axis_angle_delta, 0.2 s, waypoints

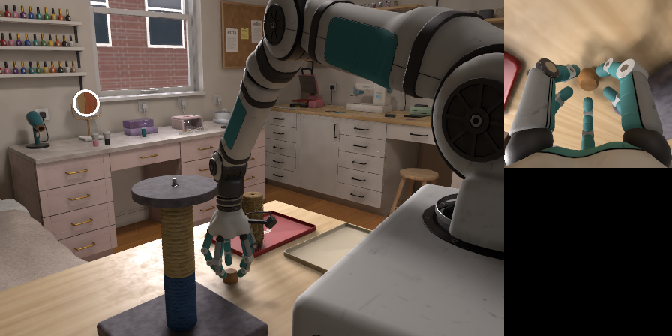R 618 -261 39, 0 0 -100, 42 91 0, 51, tips 0 -33 147, 32 -10 146, 20 28 146, -20 27 147, -33 -11 146. Camera 22 453 519, 58 -78 -25, -80 -60 -1

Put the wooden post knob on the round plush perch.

position: -0.1 0.0 -1.9; rotation: -0.49 -0.86 -0.11 0.2; gripper: 4.3; thumb: 0.0 0.5 0.0; index: -0.4 0.1 0.0; middle: -0.2 -0.2 0.0; ring: 0.3 -0.4 0.0; little: 0.4 0.1 0.0
